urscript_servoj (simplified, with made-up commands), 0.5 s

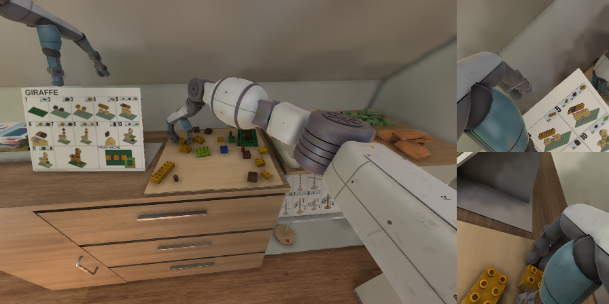R joints 123 -5 -84 56 101 -60 -28, 808 348 879, 0 0 -100, 9 100 0, 46, tips 21 25 153, 30 91 155, 6 91 154. L joints 112 75 -34 100 80 -98 18, 668 548 1167, 0 0 -100, -100 0 0, 119, tips 21 14 152, 30 -130 154, 6 -130 154. Torso joints 288. Base. Camera 261 18 1252, 79 16 -59, 20 -98 0
right: servoj([2.1472, -0.0845, -1.4614, 0.9791, 1.7557, -1.0519, -0.4878])
right: rq_move(157)
right: set_thumb([0.021, 0.025, 0.153])
right: set_index([0.030, 0.091, 0.155])
right: set_middle([0.006, 0.091, 0.154])
left: servoj([1.9592, 1.3146, -0.6020, 1.7379, 1.3924, -1.7034, 0.3104])
left: rq_move(0)
left: set_thumb([0.021, 0.014, 0.152])
left: set_index([0.030, -0.130, 0.154])
left: set_middle([0.006, -0.130, 0.154])
set_torso([0.288])
set_base([0.000, 0.000, 0.0000])

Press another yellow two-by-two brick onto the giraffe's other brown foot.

right: rq_move(190)
right: set_thumb([0.021, 0.031, 0.153])
right: set_index([0.030, 0.081, 0.155])
right: set_middle([0.006, 0.081, 0.154])
